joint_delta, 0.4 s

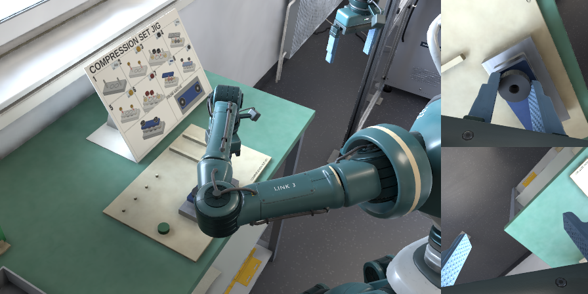R joints 125 9 -95 80 -56 97 -109, 416 17 326, 0 0 -100, 0 100 0, 110. L joints 50 77 -47 114 84 -97 115, 382 384 94, 0 1 -100, -99 13 0, 34. Torso joints 396. Base. Camera -366 798 933, 65 -35 -67, -43 -90 5

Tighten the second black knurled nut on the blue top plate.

R501499500498501502499500 L545503452494511503007491 T499 B500500500
